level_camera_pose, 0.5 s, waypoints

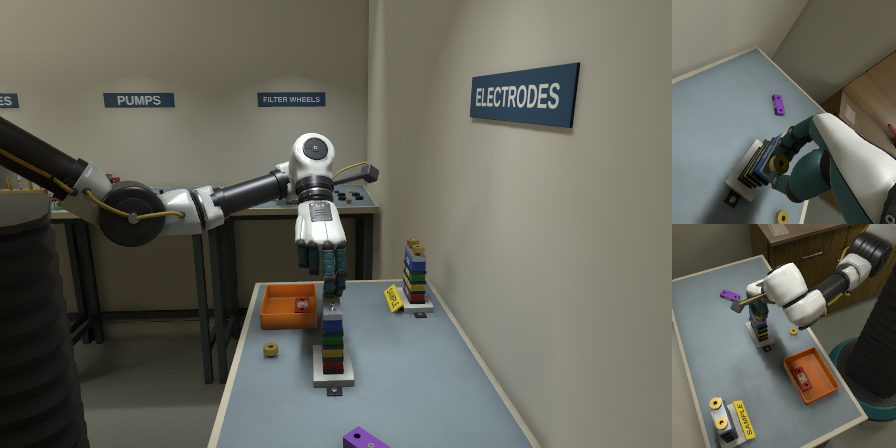R -9 293 714, 1 100 -1, 17 -1 -99, 18, tips 16 29 124, 24 62 126, 6 63 125, -10 43 56, -22 42 51. Base. Camera 432, 0 26 97, 100 0 0
R498573429501600499517499401018t500500500i500500500m500500500r500500500l500500500 B500500500

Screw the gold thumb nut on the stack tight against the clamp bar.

R497573428500600500580500441027t500496500i500506500m500504500r500499501
